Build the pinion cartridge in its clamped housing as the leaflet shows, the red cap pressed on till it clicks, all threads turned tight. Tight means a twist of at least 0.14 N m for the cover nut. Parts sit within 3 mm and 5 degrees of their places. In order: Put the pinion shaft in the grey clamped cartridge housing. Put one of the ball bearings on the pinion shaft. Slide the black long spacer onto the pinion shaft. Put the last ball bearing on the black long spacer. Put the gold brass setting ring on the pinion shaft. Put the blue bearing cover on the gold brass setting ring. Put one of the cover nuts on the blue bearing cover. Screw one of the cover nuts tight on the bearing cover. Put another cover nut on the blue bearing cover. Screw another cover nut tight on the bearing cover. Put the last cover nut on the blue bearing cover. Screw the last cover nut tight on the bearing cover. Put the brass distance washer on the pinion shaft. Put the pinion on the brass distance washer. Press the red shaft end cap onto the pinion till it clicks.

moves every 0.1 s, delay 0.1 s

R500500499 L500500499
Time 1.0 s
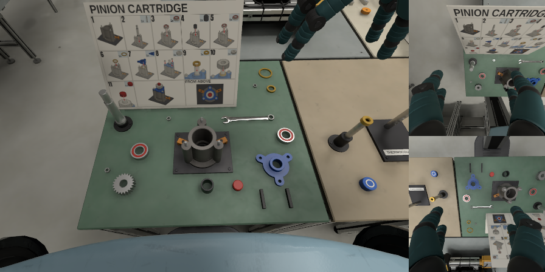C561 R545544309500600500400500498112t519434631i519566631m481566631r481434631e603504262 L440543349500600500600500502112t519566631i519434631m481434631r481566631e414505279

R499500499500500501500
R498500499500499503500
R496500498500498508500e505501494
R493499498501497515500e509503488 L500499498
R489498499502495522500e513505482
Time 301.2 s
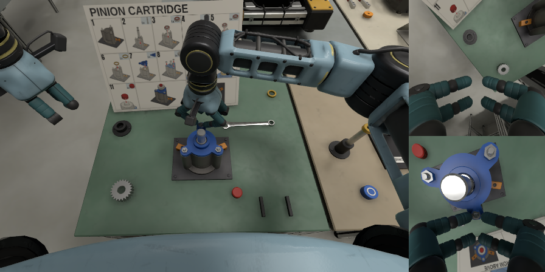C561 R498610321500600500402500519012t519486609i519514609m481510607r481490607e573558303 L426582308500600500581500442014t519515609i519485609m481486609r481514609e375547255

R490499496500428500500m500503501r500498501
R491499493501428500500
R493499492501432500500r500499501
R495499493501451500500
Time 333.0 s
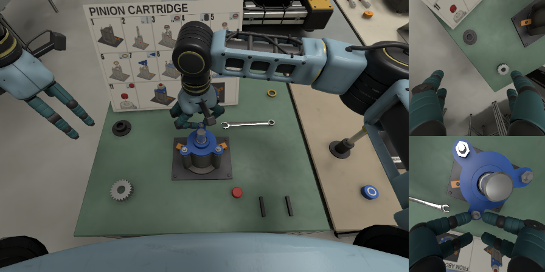C561 R495610321500600500407500463013t519485609i519515609m481514609r481486609e570556303 L426581308500600500581500442112t519566631i519435631m481435631r481565631e375546255

R502485499r500488502
R507481503m500510501 Lt500489500i500511500m500511500r500489500
R515485508 Lt500490499i500510499m500510499r500490499
R528496517r500498500 Lt500489500i500510500m500510500r500490500
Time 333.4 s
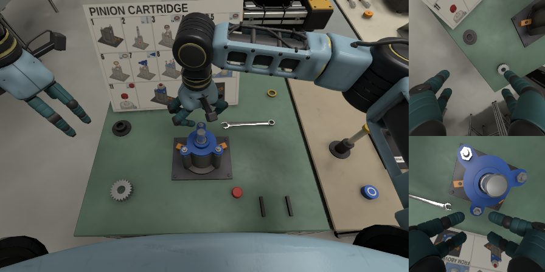C561 R496606321500600500407500463034t519475610i519525610m481525610r481475610e571555304 L426581308500600500581500442091t519553631i519446632m481446632r481554632e375546255

R542508525500499500500e531500492 Lt500489500i500511500m500511500r500489500
R553517533e536503489 Lt500489500i500512500m500511500r500489500
R560521536e537504487 Lt500495500m500509500r500491500
R562523538500499500500e534506486 Lt500496500i500504500m500504500r500496500
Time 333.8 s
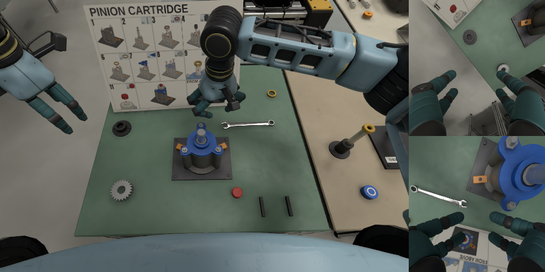C561 R507608328500600500407500462035t519474610i519526610m481526610r481474610e579555301 L426582308500600500581500442068t519541631i519457631m481457631r481543631e375546255

R563524538e530507486 Lt500499500
R563524539e525506487 Lt500494499i500507499m500507499r500493499
R563523540501499499500 Lt500499500i500501500m500501500r500499500
R561523542 Lt500494499i500509499m500509499r500491499
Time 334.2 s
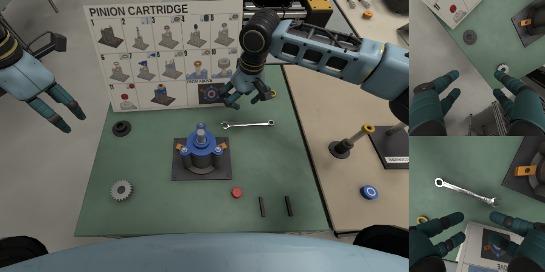C561 R530617343499600499408499461035t519474610i519526610m481526610r481474610e590557297 L426582308500600500581500442056t519536631i519463631m481463631r481537631e375546254

R558523545501499499500 Lt500502500i500499500m500499500r500501500
R553523548
R547522551501499500500
R537519548
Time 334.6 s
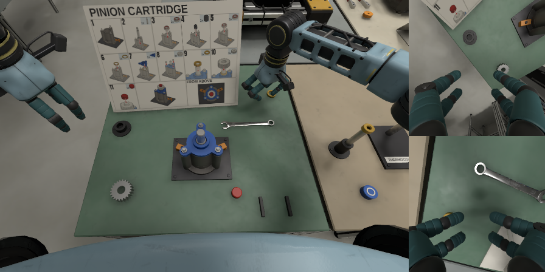C561 R546624356500600499408499460035t519474610i519526610m481526610r481474610e592560295 L426582308500600500581500442054t519536631i519465631m481465631r481535631e375546254

R526514539
R516509526
hold
R502501505
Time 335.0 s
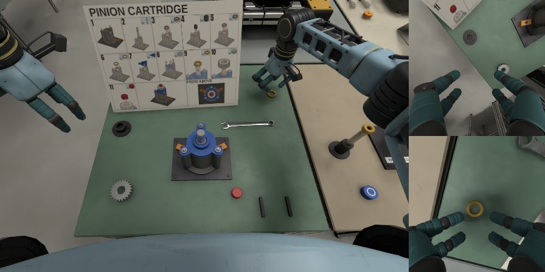C561 R558630371499600499408499460035t519474610i519526610m481526610r481474610e583562299 L426582308500600500581500442057t519537631i519464631m481463631r481537631e375546254

hold
hold
hold
hold
hold
